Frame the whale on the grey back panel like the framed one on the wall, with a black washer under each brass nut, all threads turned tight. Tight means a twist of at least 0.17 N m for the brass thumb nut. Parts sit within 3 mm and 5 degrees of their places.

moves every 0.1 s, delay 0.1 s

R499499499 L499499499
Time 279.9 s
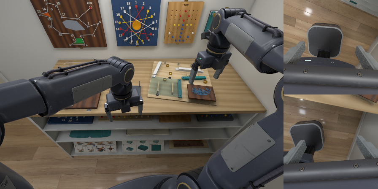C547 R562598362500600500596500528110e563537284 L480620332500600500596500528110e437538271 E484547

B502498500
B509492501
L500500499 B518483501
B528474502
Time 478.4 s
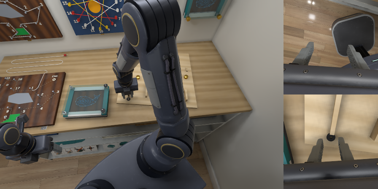C558 R478666350500600500598500518032e500540318 L406646275500600500596500526072e412534217 E464558

R500501499
hold
hold
hold
R501503500
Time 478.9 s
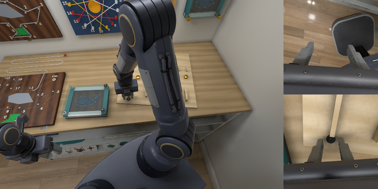C558 R478667350500600500598500518032e499540318 L406646275500600500596500526072e412534217 E464558

R501506500
R501508500
R501507499
R501505499
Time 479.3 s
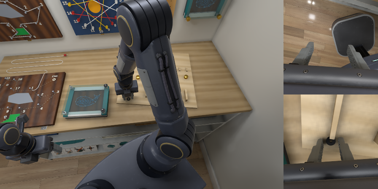C558 R478670350500600500598500518032e498542320 L406646275500600500596500526072e412534217 E464558

R501503499
R501502500
hold
hold
R501500500
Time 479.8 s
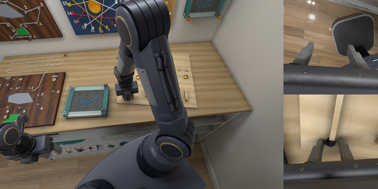C558 R478671350500600500598500518032e497542321 L406646275500600500596500526072e412534218 E464558

R501499500
hold
R501498499
hold
R500499499
R500500500500500500497
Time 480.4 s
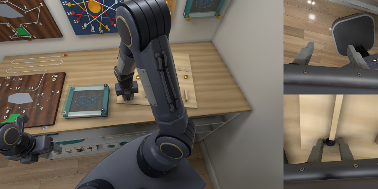C558 R478671350500600500598500518032e497542321 L406646275500600500596500526072e412534218 E464558

hold
hold
R501499499
R501499499501500500497
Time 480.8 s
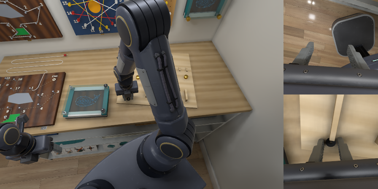C558 R478671350500600500598500518029e497542321 L406646275500600500596500526072e412534217 E464558

hold
R501500499500500500497
hold
R500499500500500500497
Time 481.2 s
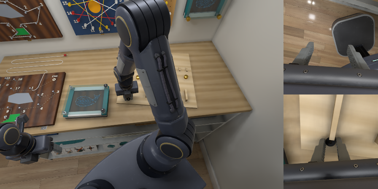C558 R478671350501600500598499518023e497542321 L406646275500600500596500526072e412534217 E464558

R500499500
R500499499500500500497
R501500499
R501499499
R501493500500500501497
R501484500
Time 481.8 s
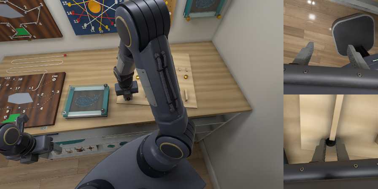C558 R478671350501600500598499518021e498542320 L406646275500600500596500526072e412534217 E464558

R501470500
R498460499
R486460501
R472468504
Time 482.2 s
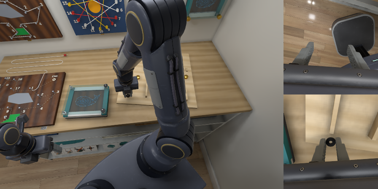C558 R477658350500600500598500518021e506536312 L406646275500600500596500526072e412534218 E464558

R456482508
R445494509
R441500509
R441500509
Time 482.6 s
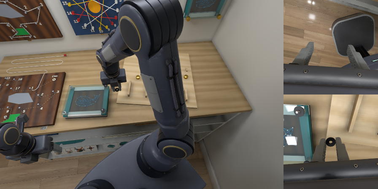C558 R458652354500600500598500518021e494540312 L406646275500600500596500526072e412534218 E464558

R443499509
R442500509
R441500509
R442500510
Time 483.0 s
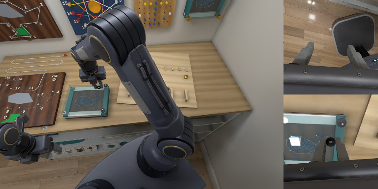C558 R434652358500600500598500517021e479549314 L406646275500600500596500526072e413534217 E464558

R442499510
R443499510
R446500509
R453501509
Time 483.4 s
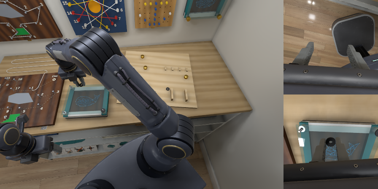C558 R410652362501600500598499517021e465565318 L406646275500600500596500526072e413534217 E464558

R466504506
R481505504
R493503502
R498500501
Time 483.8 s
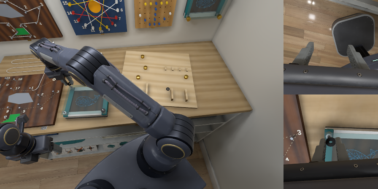C558 R398654364500600500598500518021e459575320 L406646275500600500596500526072e413534217 E464558

R501500500
hold
hold
R501501499
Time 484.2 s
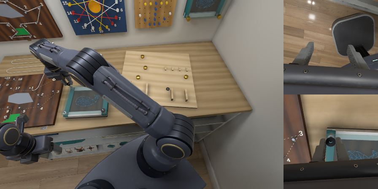C558 R397654364500600500598500518021e459575320 L406646275500600500596500526072e413534217 E464558

R501503498
R501505497
R502505498
R502505498
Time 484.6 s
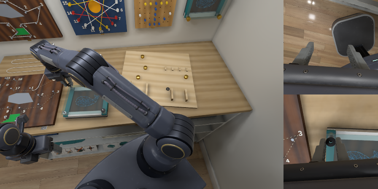C558 R397656364500600500598500518021e459575320 L406646275500600500596500526072e413534217 E464558

R501505499
R501505499
R501506500
R501504500
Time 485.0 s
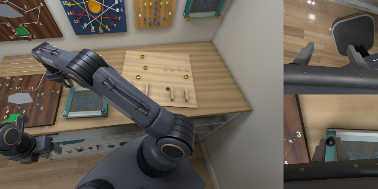C558 R397659363500600500598500518021e458576320 L406646275500600500596500526072e413534217 E464558

R501502500
hold
hold
R502499500500500500511
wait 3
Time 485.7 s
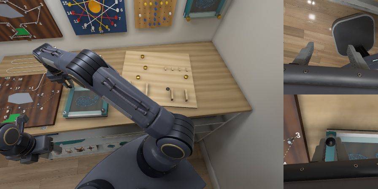C558 R397659364500600500598500518021e458576320 L406646275500600500596500526072e413534217 E464558

hold
hold
R501497499
R501491499
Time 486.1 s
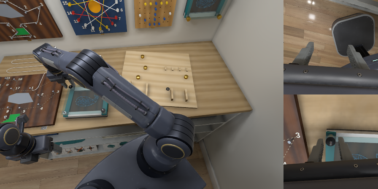C558 R397659364500600500598500518032e458576320 L406646275500600500596500526072e413534217 E464558

R506485500
R519481501
R534483501500499500500
R547490500500498500500e524463494
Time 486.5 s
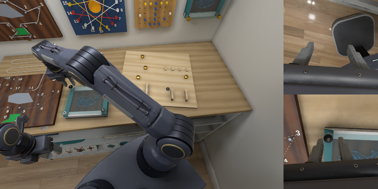C558 R402654364500600500598500518032e463568319 L406646275500600500596500526072e413534217 E464558

R556496501
R559499501500499500500
R559499501500498500500
R558499501
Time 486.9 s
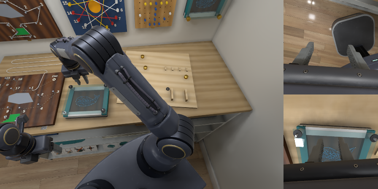C558 R424652364499600500598500520032e476553317 L406646275500600500596500526072e413534217 E464558

R559499501500498499500
R560500501
R559500501500498499500
R559499502
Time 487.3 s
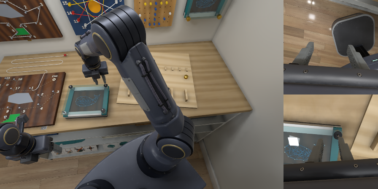C558 R448652365500600500597500522032e490544318 L406646275500600500596500526072e413534217 E464558

R559499502500499500500
R558499501500499500500
R559499501500498500500
R558499501500498499500
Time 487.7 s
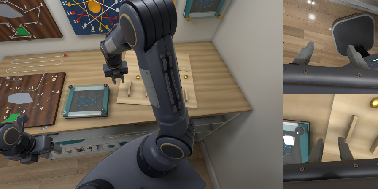C558 R472652365500600500597500524032e505538318 L406646275500600500596500526072e412534217 E464558

R559500502
R559500501500499499500
R559499501500498500500
R557499501500498500500
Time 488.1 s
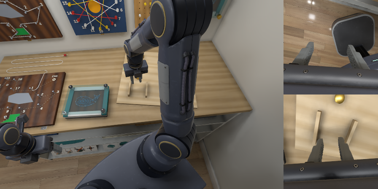C558 R496652366500600500596500526032e520536317 L406646275500600500596500526072e412534217 E464558

R558499502
R558500501500499499500
R558502501500498499500
R555507501
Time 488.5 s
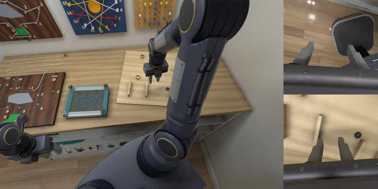C558 R520652367500600500596500529032e531535315 L406646275500600500596500526072e412534217 E464558

R546515501500499500500
R528529500
R512535500
R503529499
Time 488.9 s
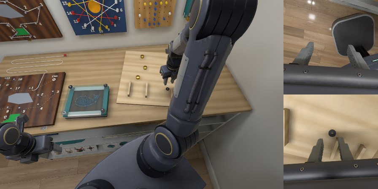C558 R535661367500600500595500530032e532539324 L406646275500600500596500526072e412534218 E464558

R501517499
R500506499
hold
hold
